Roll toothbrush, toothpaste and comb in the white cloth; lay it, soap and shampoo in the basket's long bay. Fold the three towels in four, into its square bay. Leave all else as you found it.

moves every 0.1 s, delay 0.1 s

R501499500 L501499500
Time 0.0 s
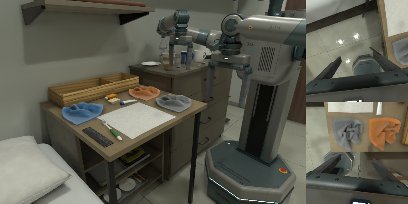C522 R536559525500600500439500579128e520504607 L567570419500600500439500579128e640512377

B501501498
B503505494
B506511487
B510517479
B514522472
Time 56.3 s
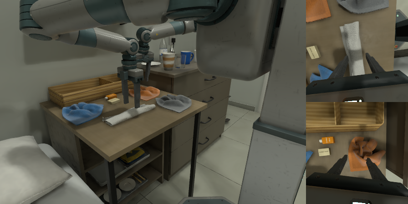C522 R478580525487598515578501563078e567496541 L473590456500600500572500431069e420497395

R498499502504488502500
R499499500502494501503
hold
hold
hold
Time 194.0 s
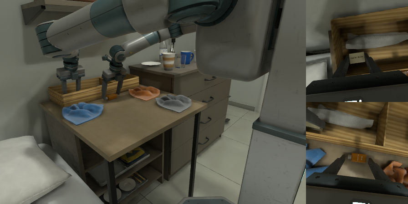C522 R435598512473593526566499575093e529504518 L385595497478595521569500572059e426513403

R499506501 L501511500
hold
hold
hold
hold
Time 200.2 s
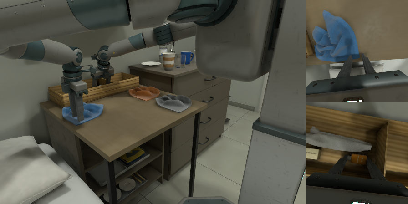C522 R415599529473593526569500572076e514510499 L417596434494600506573509432034e412502349

L502499499500501500497
L501499500
L501499500500500500500
hold
hold
hold
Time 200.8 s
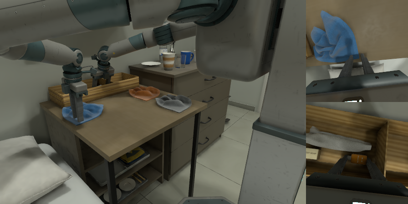C522 R415599529473593526569500572075e514511499 L417596434494600506572509431031e412502350

R503498499
hold
hold
hold
R502498500500500500518
hold
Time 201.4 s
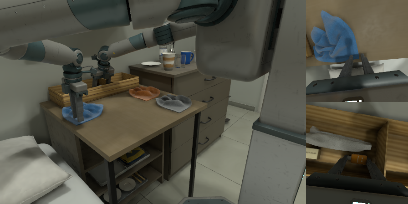C522 R415599529473593526569500572075e515511499 L417596434494600506572509431031e412502350

hold
hold
R503497498
R505489496
R508477494
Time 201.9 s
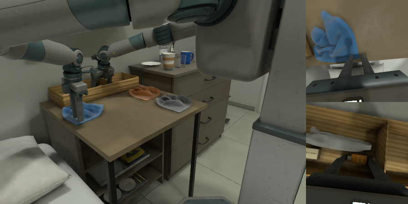C522 R415599529473593526569500572093e515510500 L417596434494600506572509431031e412502350

R512464491
R515455487500500500495
R516451483498503500500
R516452480496505500496
R516457476494507499500
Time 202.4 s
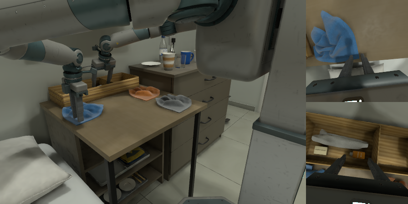C522 R420584524473593526570500571085e520500509 L417596434494600506572509431031e412502350

R516465472493508499486
R515479468492511498500
R514491463491513498487
R512501459490515497500
R511505455489515497487
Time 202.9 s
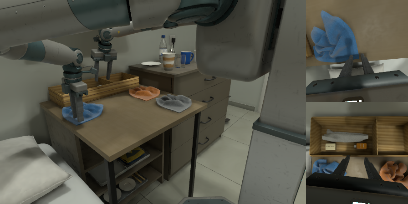C522 R425573512478596520580506560058e523491514 L417596434494600506572509431031e412502349

R510508454489515497500
R509510456489515497495
R509513459490514497500 L501502500
R508517462491513497496 L501505500
R507521464492512497500 L501509501
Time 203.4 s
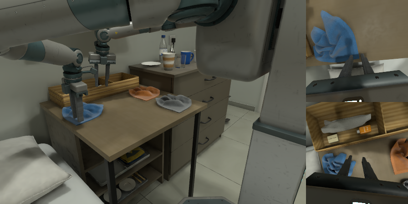C522 R429578494485598509591510540036e520494510 L417597434494600506572509431031e412502350

R506524467493512498496 L501510501
R505526473493512498500 L501509501
R504526478493511498500 L501506500
R504524486495509498500 L501504500
R503521491496506499500
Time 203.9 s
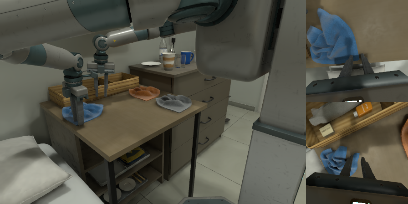C522 R430589481490600500597510522032e517503505 L417601434494600506572509431031e412505350

R502519495498504499500 L501502500
R501517497
R501512498499502499500
hold
hold
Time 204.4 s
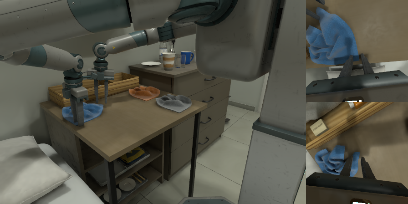C522 R430596480492600499598509518032e516507503 L417602434494600506572509431031e412505351

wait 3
R501499501
hold
R501499501
hold
hold
R503505499500498501500
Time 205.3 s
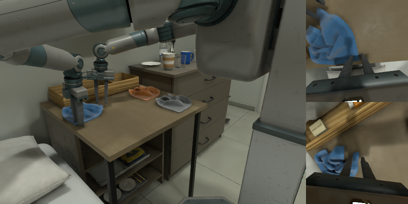C522 R430596480492600498598508517032e516508503 L417602434494600506572509431031e412505351

R504511499501496501500
R504515499 L502500500
R502512499
R501509499500499500500
R501505500
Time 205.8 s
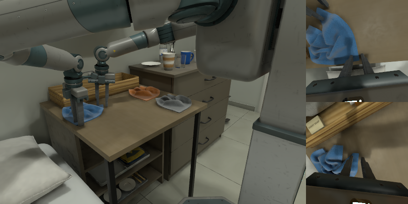C522 R431601480491600499597509521032e517510502 L417602434494600506572509431031e412505351

R501503500
hold
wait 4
L500500501
hold
hold
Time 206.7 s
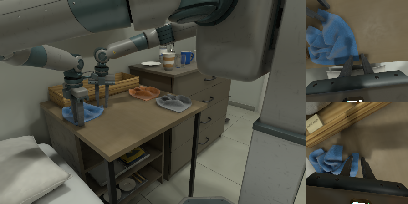C522 R431602480491600499597509522032e516511502 L417602434494600506572509431031e412505351

hold
hold
R500500500500500500496 L500500501500500500496
R499500499 L499500501
R498500499500500500496 L499500502
R498500499 L498500502500500500496
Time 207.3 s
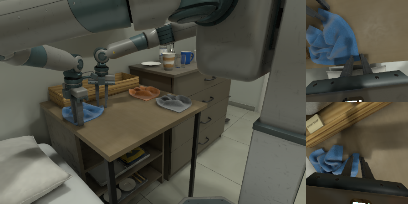C522 R430601480491600498597509522024e516511501 L416602435494600506572509431027e412505351

R498500499500500499496 L498500503
R498500499 L498500503500500500496
R498500499500500500496
R498500499 L499500502500500500496
R498500499500501500496 L499500502
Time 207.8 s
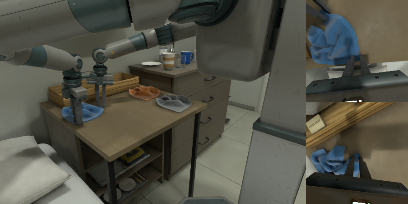C522 R429601480491600498597509522017e515511499 L415602436494600506572509431016e412505352

R498500499 L498500502500500500496
R498500499500500500497 L498500502
R498500499 L498500502500500500497
R499500499500500500497
L500500501500500500497
